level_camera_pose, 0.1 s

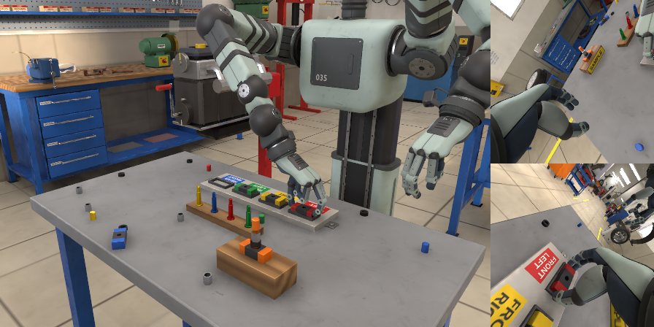R 127 377 779, 2 100 1, 74 -1 -68, 50, tips 12 7 104, 20 70 105, 6 70 105, -8 36 47. L 288 257 602, 0 100 1, 84 -1 55, 34, tips 13 -16 104, 20 -62 105, 5 -63 105, -9 -34 55. Base. Camera 411, 0 34 94, 100 0 0
R532594445502600501574499432050t500500500i500500500m500500500r500500500 L572564400500600501584499555034t500500500i500500500m500500500r500500500 B500500500

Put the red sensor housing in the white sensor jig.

R532594445502600500574499433054t500498500i500502500m500502500 Lt500501500r501501500
